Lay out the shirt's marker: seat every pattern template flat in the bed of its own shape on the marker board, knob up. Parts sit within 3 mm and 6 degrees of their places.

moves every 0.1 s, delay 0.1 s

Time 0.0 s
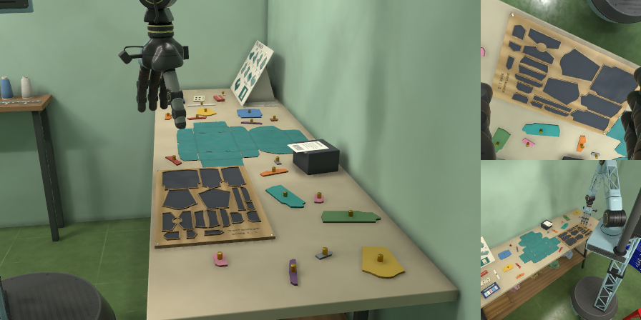C521 R458573536500600500451500587152t500408676i530590678m500590678r470590678e418395542

hold
Ri500503499r500503499
Ri500513494r500513494
Ri500520490r500520490
Ri500528483r500528483
Ri500522485r500522485
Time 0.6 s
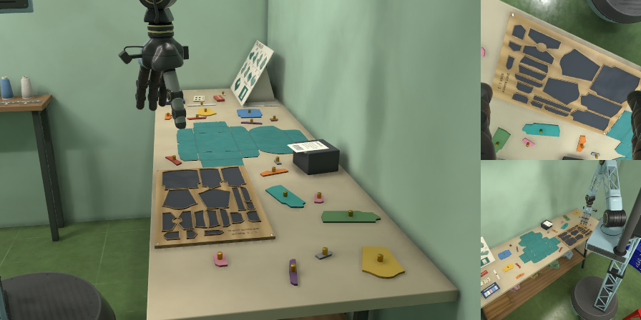C521 R458573536500600500451500587152t500408676i530605671m500590678r470605671e418395542

Ri500512491r500512491
Ri500506494r500506494
hold
hold
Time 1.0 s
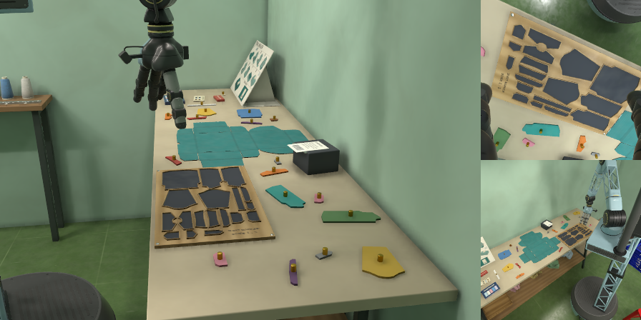C521 R458573536500600500451500587152t500407676i530621660m500590678r470621660e418395542

R501501502500501500500t500504500m500497500
R502502505500503500500t500507500m500493500
R504506513500508500500t500510500m500490500
R506510522500515500500t500510500m500490500
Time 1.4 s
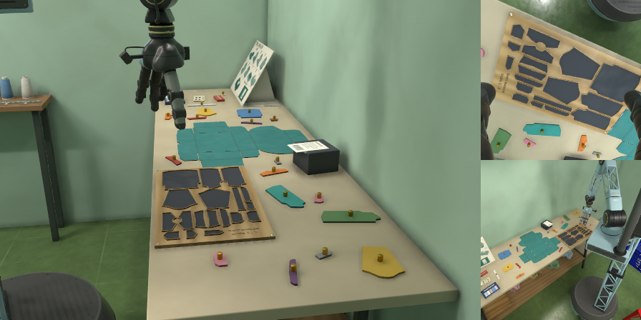C521 R458574537500600500453500588149t500413676i530619662m500585679r470619662e419396543

R509515532500521500500t500510499m500490499
R511519541500527500500t500508499m500490499
R511522546499530500500t500507500m500489500
R509522547499530500500t500506500m500489500
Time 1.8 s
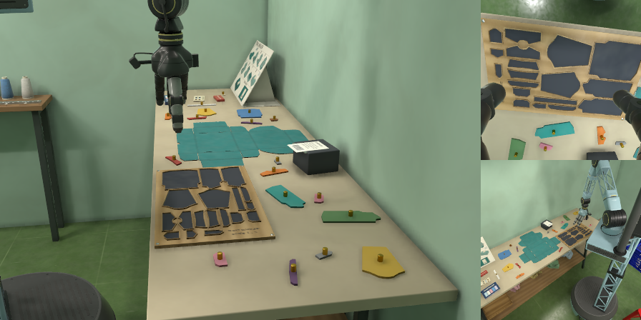C521 R462581551500600501484499599124t500424676i530619662m500571678r470619662e427400554

R507520545500528500500t500507500m500489500
R504518540500526500500t500507500m500489500
R502515531500521500500t500508500m500489500
R501511524500515499500t500508500m500489500
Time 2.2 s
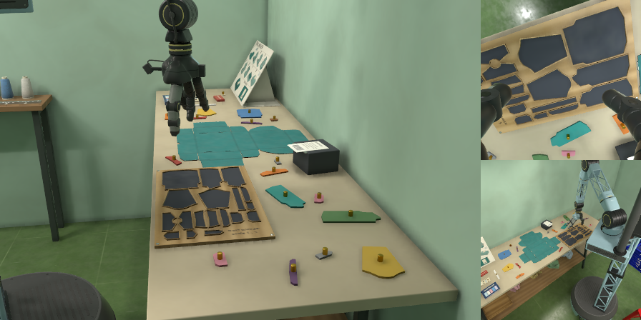C521 R464589568500600500524500597104t500431676i530619662m500558678r470619662e436407572

R501507515500509499500t500509500m500488500
R500503508500504500500t500509500m500488500
R500501503500501500500t500509499m500488500
Rt500509500m500488500
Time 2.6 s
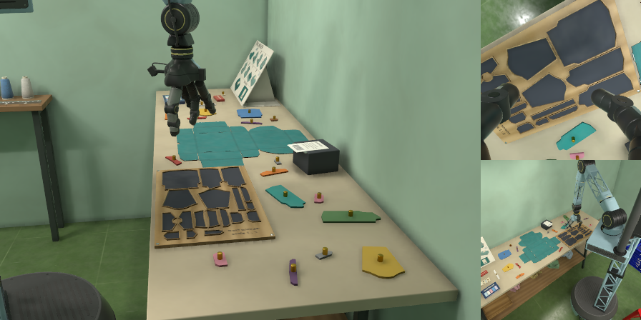C521 R465591574500600500536500593078t500441676i530619662m500543678r470619662e438410579

R500500500t500509500m500488500
Rt500510500m500488500
Rt500511500m500494500
Rt500512500m500495500
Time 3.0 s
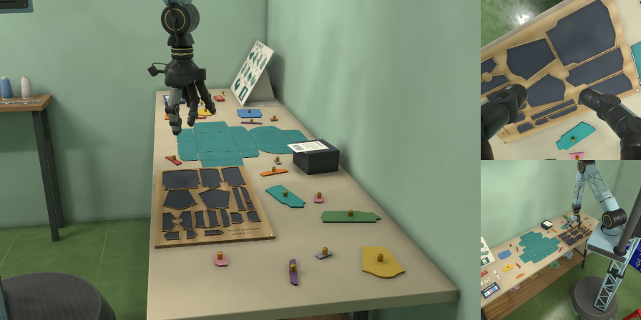C521 R465591574500600500535500594054t500452676i530619662m500529678r470619662e438410579

Rt500512500m500496500 B500500504
Rt500512500 B500500512
Rt500512500 B500500521
Rt500503499m500495499r500505495 B500500530
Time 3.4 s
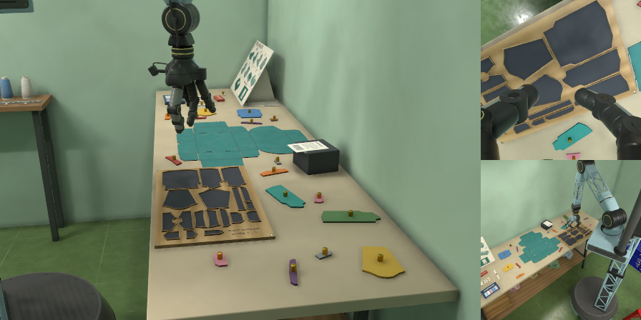C521 R465591578500600500533500595037t500465676i530619662m500526678r470619662e438410583

R500500501t500509497i500503498m500484495r500503498 B500500539
R500500501t500503500i500506495m500501500r500506495 B500500547
R499500502t500504500 B500500554
Rt500502501 B500500560
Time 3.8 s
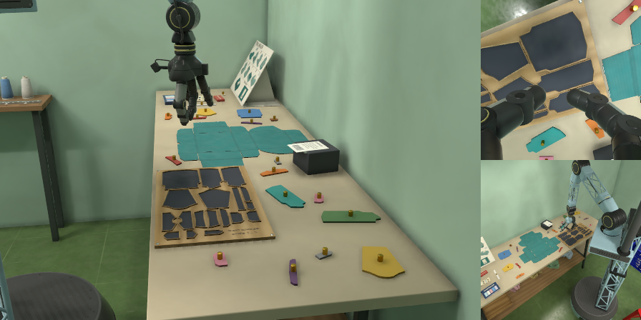C521 R464592598500600500520500598028t500471675i530624658m500522677r470623658e437410598

Rm500504501 B500500566
B500500572
B500500576
R500500501 B500500579
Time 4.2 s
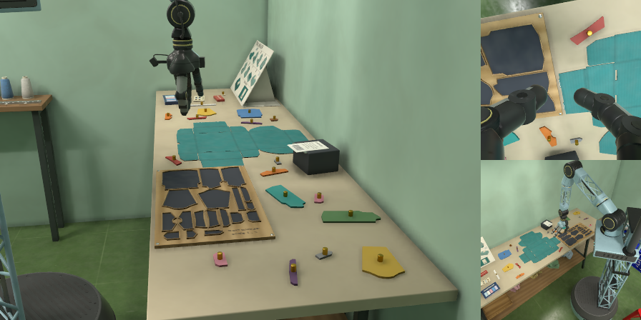C521 R459592623500600500503500600030t500472676i530625657m500525678r470625657e433410615

B500500581
B500500582
B500500582
B500500582
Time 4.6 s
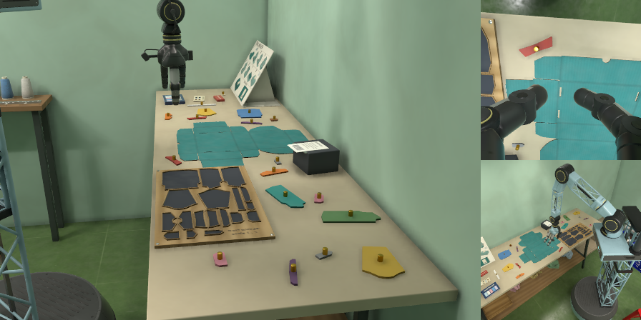C521 R445592654500600500480500598030t500472676i530625657m500525678r470625657e422410641

B500500580
B500500577
B500500573
B500500568
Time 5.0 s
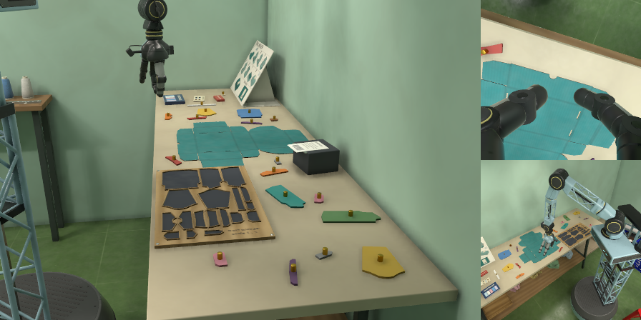C521 R426592681500600500459500591030t500472676i530625657m500525678r470625657e406410663

B500500562
B500500555
R501500499 B500500548
B500500541
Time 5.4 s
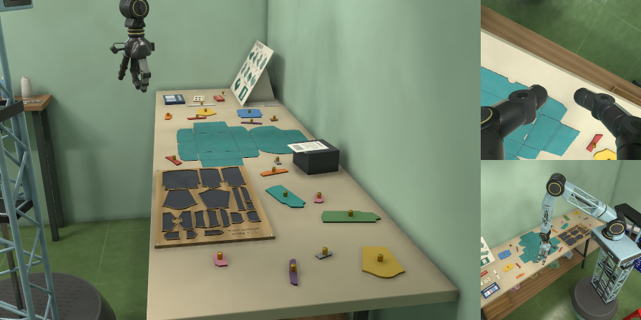C521 R407592698500600500444500583030t500472676i530625657m500525678r470625657e389410678

B500500533
B500500524
B500500514
R501500499 B501500506
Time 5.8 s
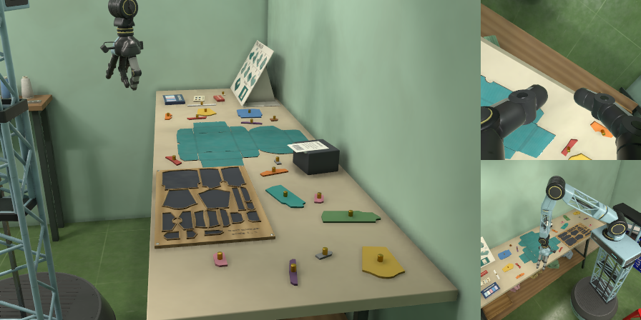C521 R396592706500600500437500577030t500472676i530625657m500525678r470625657e378410685

B506500501
B516500500
R500500501 B528500499
B539500499
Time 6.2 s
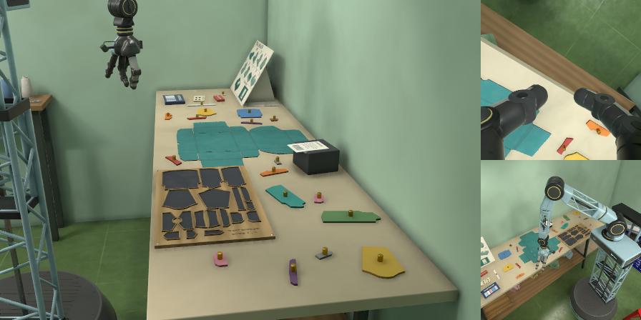C521 R396591709500600500436500577030t500472676i530625657m500525678r470625657e379410688

B549500499
B557500499
B563500499
B568500499
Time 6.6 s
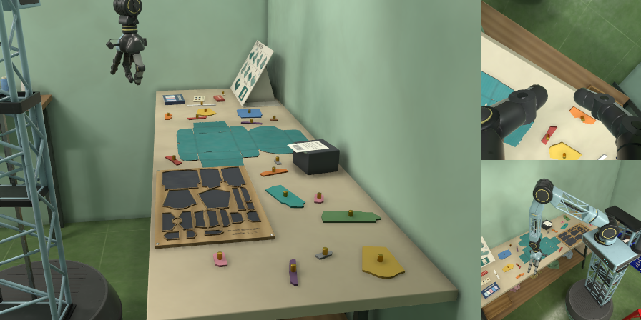C521 R397591733500600500437500577030t500472676i530625657m500525678r470625657e379410713

B571500500
B572500500
B570500500
B567500499
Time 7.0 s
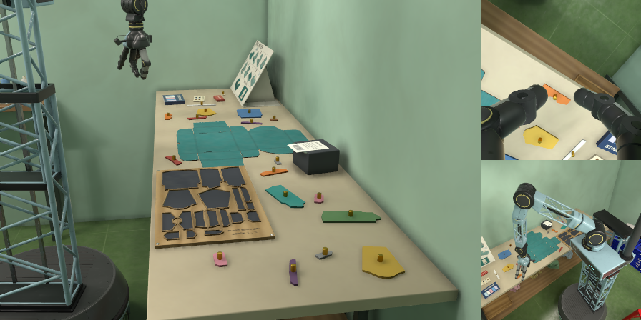C521 R397592759500600500437500577030t500472676i530625657m500525678r470625657e379410735

B562500499
B555500500
B546500500
B536500500
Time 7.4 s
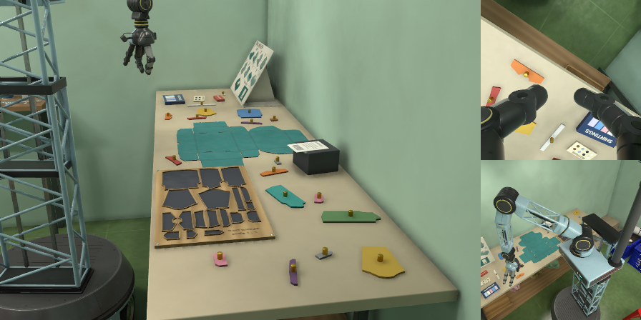C521 R397592783500600500437500577030t500472676i530625657m500525678r470625657e379410760

B525500500
B513500500
B504500498
B500500494
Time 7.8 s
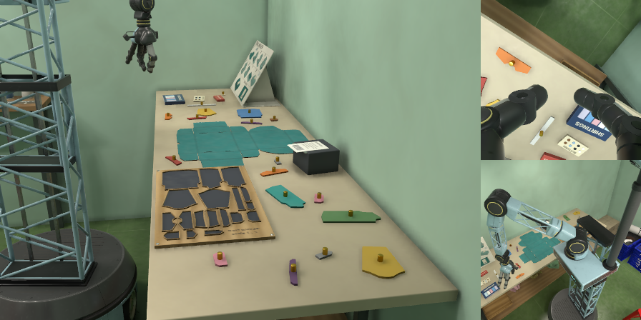C521 R397592792500600500437500578030t500472676i530625657m500525678r470625657e379410772

B501500487
B502500480
B503500474
R501500499 B503500468
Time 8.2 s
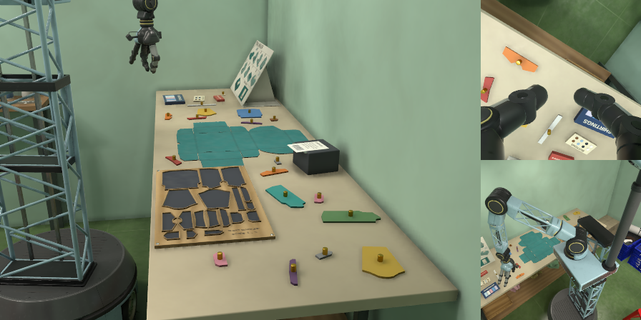C521 R403592789500600500441500581030t500472676i530625657m500525678r470625657e385410769

R501499499500501500500 B504500461
B505500455
R500500500 B506500450
B506500444
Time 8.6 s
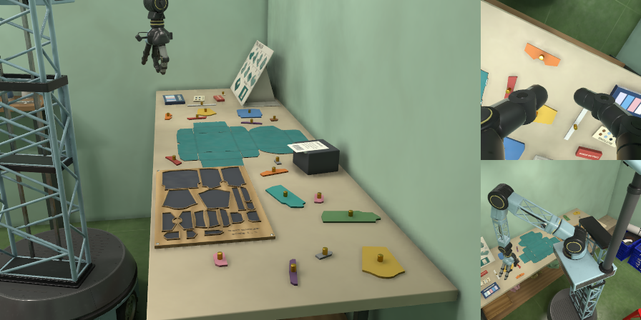C521 R416591781500600500450500587030t500472676i530625657m500525678r470625657e393410764

R500500499 B506500439
R501500499 B507499435
B508499431
B509499427
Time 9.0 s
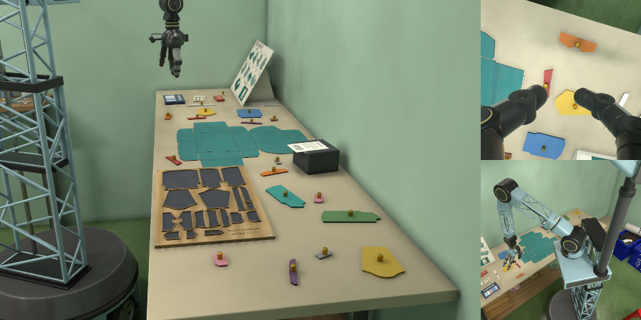C521 R437591761500600500469500595030t500472676i530625657m500525678r470625657e413410749

B509499424
B509499421
B509499418
B509499417
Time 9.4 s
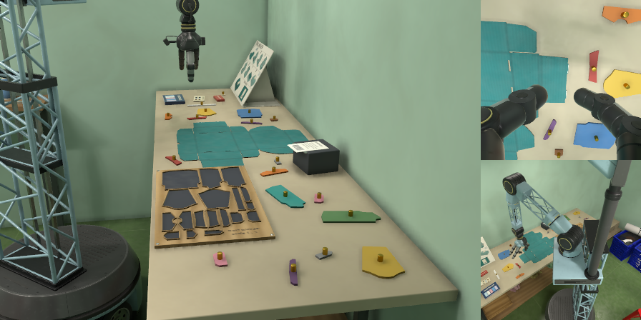C521 R455592736500600500491500600030t500472676i530625657m500525678r470625657e429410729

B509499416
B509499415
B510499414
R500500499 B510499415
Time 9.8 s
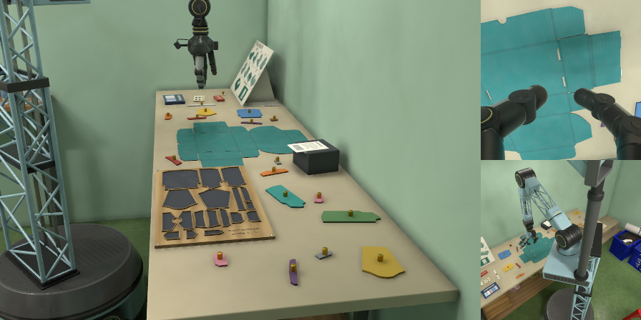C521 R467592709500600500512500599030t500472676i530625657m500525678r470625657e439410711

B509499416
B509499417
B509499419
B509499422
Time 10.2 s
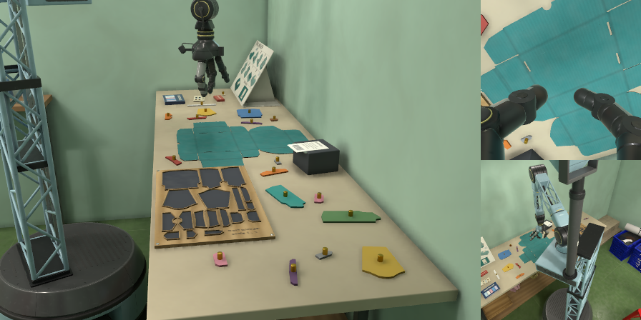C521 R473591675500600500535500594030t500472676i530625657m500525678r470625657e446410684

R500500501 B508499425
B508499428
B508499432
B507499436
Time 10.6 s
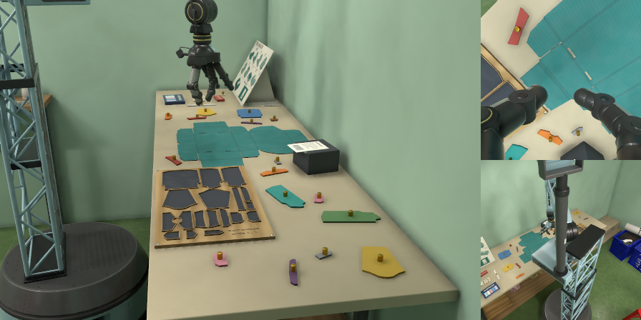C521 R472592646500600500554500584030t500472676i530625657m500525678r470625657e447410659

B506499441
B506499446
R500499501 B506499451
R501500501 B505499457
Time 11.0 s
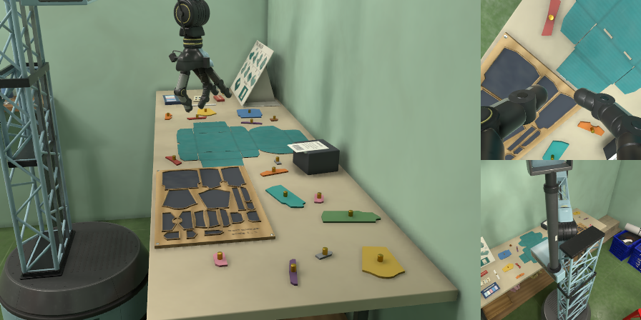C521 R466591621500600500568500573030t500472676i530625657m500525678r470625657e443410636

B504499463
B503499469
R500500501 B502499475
B502499481
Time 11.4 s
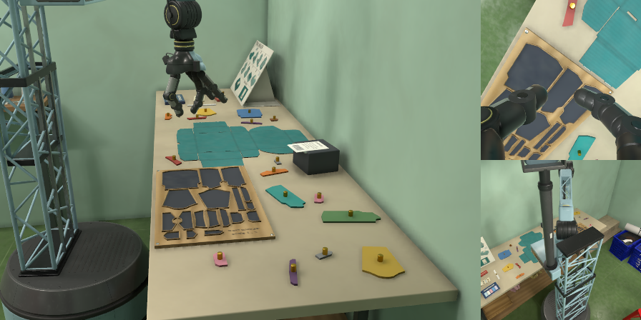C521 R461592609500600500575500566030t500472676i530625657m500525678r470625657e440410626

B501499488
R500499501
hold
hold
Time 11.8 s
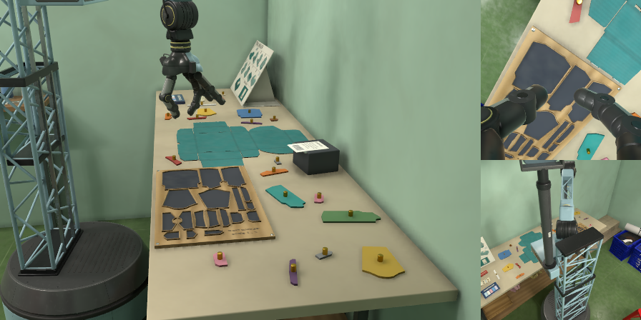C521 R460591607500600500576500565030t500472676i530625657m500525678r470625657e439410624

hold
hold
B500500500
hold
R500499500e498500501
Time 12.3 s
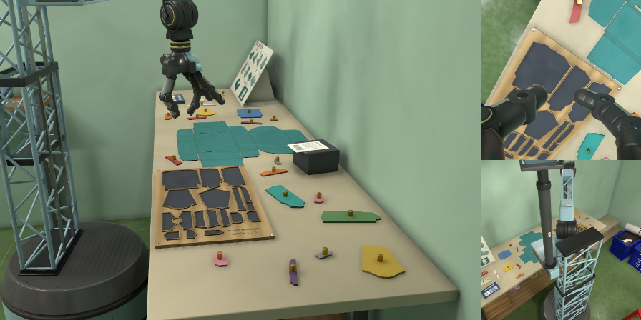C521 R460591607500600500576500565030t500472676i530625657m500525678r470625657e439410624

Re497500502
Re497501503
Re497501504
Re496501504
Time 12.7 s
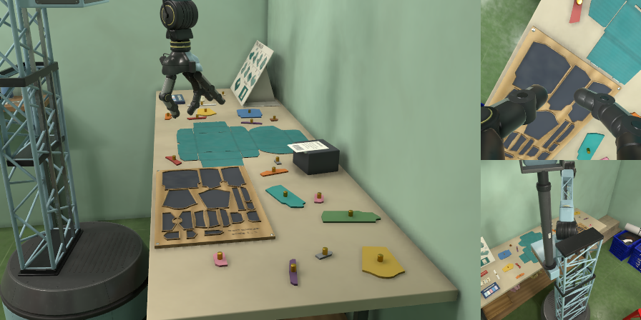C521 R460591607500600500576500565030t500472676i530625657m500525678r470625657e438410625

Re495501504
Re494502505
Re494502506
Re493502507
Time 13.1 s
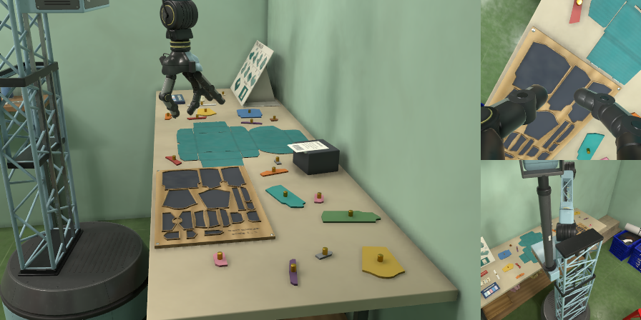C521 R460591607500600500576500565030t500472676i530625657m500525678r470625657e436411627

R500499500e492503507
Re491503508
Re491504509
Re491504509
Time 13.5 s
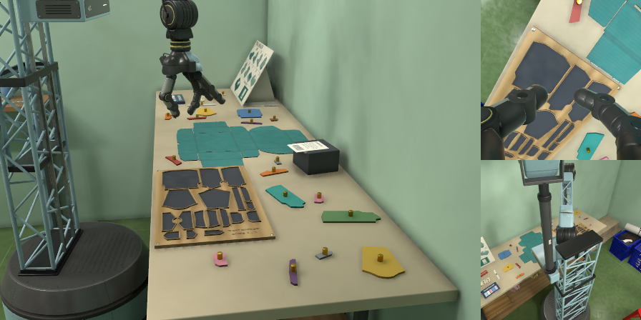C521 R460591607500600500576500565030t500472676i530625657m500525678r470625657e433411630

Re490505509
Re489505510
Re489506510
Re489506510
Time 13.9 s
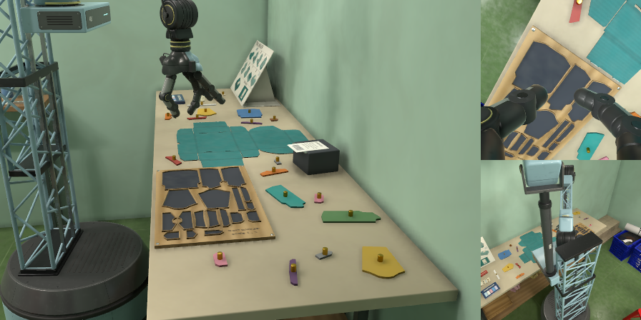C521 R460591607500600500576500565030t500472676i530625657m500525678r470625657e428414634

Re489506510
Re489507510
Re489507510
Re489507510
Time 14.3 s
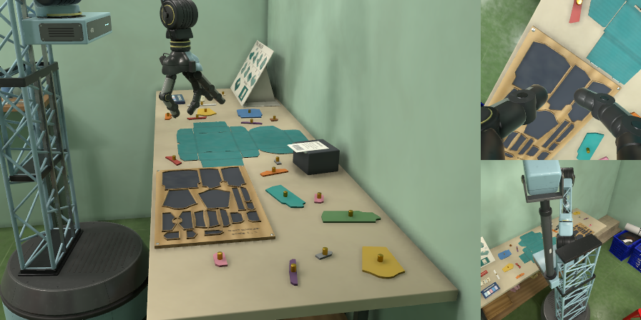C521 R460591607500600500576500565030t500472676i530625657m500525678r470625657e423417638

Re489507510
Re489508510
Re488508510
Re488509510
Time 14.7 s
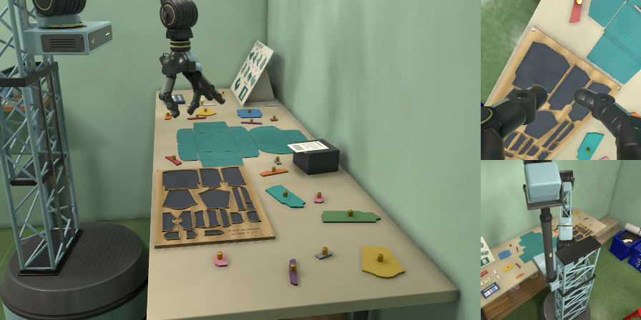C521 R460591607500600500576500565030t500472676i530625657m500525678r470625657e419419641

Re488509510
Re488510509
Re488510509
Re488510509
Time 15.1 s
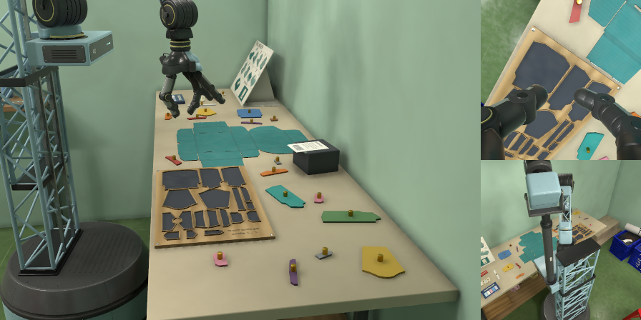C521 R460591607500600500576500565030t500472676i530625657m500525678r470625657e413423646

Re488510509
Re488511509
Re488512509
R500501500e488512509
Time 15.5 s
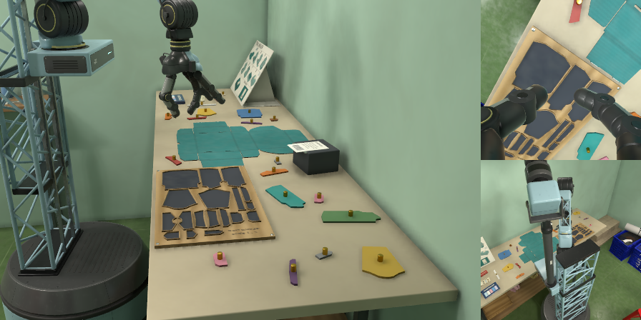C521 R460591607500600500576500565030t500472676i530625657m500525678r470625657e408428650

Re490510507
Re493508505
Re494506504
Re495506503
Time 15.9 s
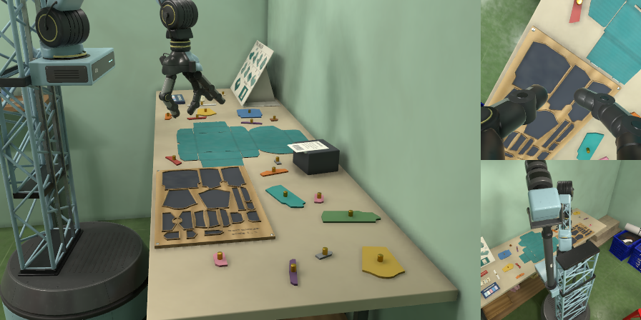C521 R460591607500600500576500565030t500472676i530625657m500525678r470625657e404431652

hold
Re497504503
R500501500
hold
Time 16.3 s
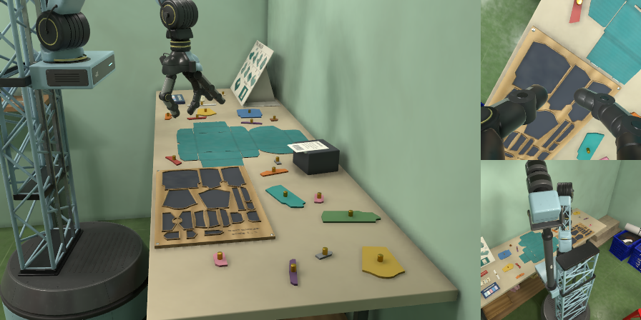C521 R460591607500600500576500565030t500472676i530625657m500525678r470625657e403433653

hold
hold
hold
R500500505
R500500511500501500500
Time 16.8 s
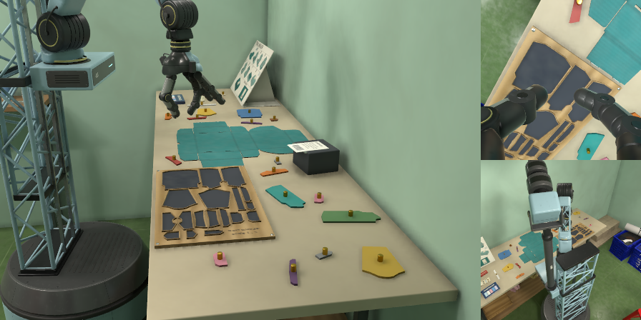C521 R460591607500600500576500565030t500472676i530625657m500525678r470625657e403433653

R500500524500502500500
R500500536500503500500
R499500551500505500500
R500500561500506500500
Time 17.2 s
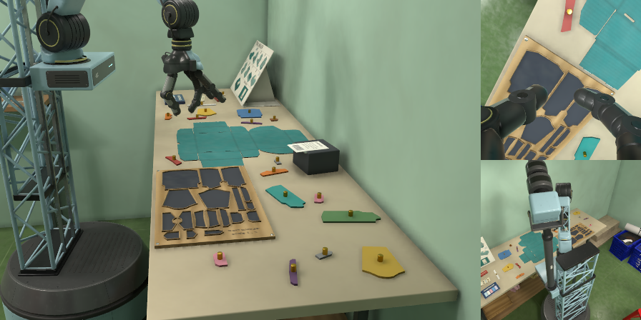C521 R460591618500600500578500562030t500472676i530625657m500525678r470625657e401430660

R499500566500506500500
R500500566500505500500
R499500566501505500500
R500500566501505500500
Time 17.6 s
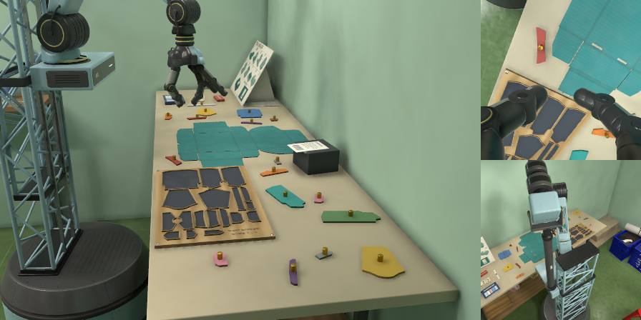C521 R459591645500600499583501555030t500472676i530625657m500525678r470625657e398427673

R500500566501506500500
R500500566501506500500
R499500566501505500500
R500500565501505500500
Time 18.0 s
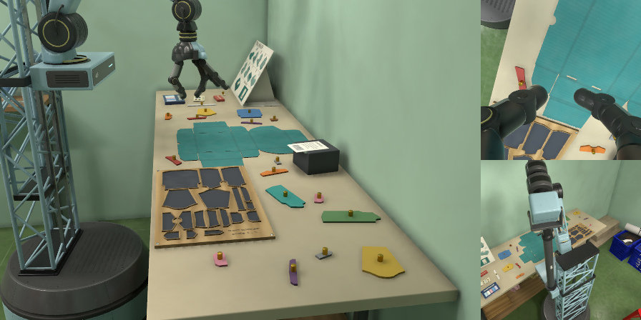C521 R459591672500600499588500548030t500472676i530625657m500525678r470625657e396425685

R500500565501506500500
R500500566501506500500
R499500566501505500500
R499500566501505500500
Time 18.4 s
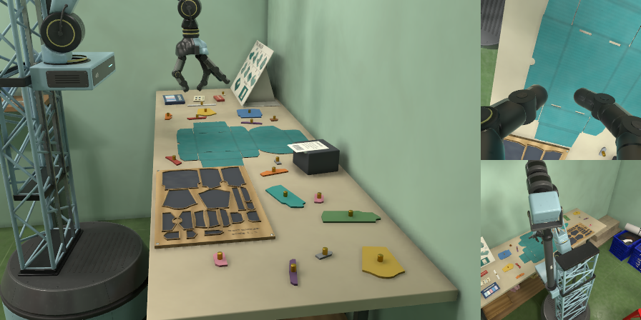C521 R459591699500600499591500540030t500472676i530625657m500525678r470625657e395426696

R500500566501506500500
R500500566501506500500
R500500566501505500500e499507531
R499501565501505500500
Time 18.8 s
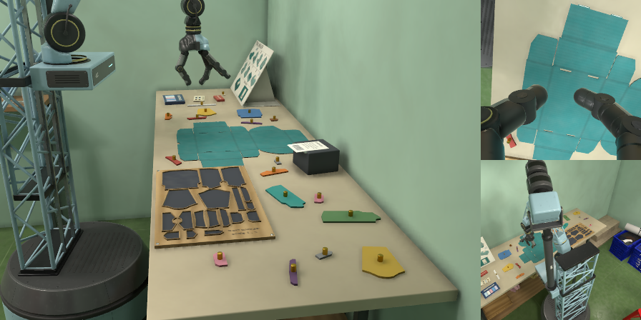C521 R458591726500600499595501533030t500472676i530625657m500525678r470625657e395428708

R499502566501506500500
R500505565501506500500
R500511565501505500500
R499517566501505499500
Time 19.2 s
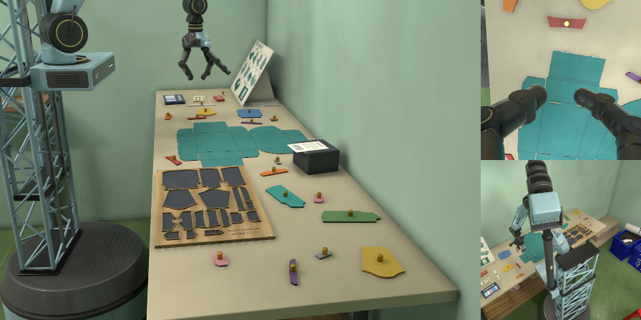C521 R458593753499600499597501525030t500472676i530625657m500525678r470625657e397433722

R499523566501506499500
R500528566501506500500
R500533565501505500500
R500535565501505499500
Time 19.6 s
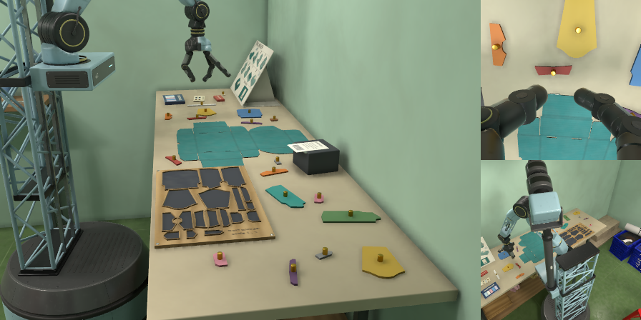C521 R457603780499600499599501517030t500472676i530625657m500525678r470625657e402444741

R499536566501506499500
R500535565501506499500
R501535559501505499500
R500532551501504499500
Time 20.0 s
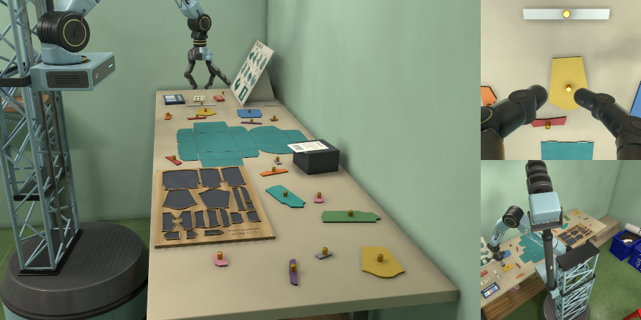C521 R457617807499600499600501509030t500472676i530625657m500525678r470625657e404460761

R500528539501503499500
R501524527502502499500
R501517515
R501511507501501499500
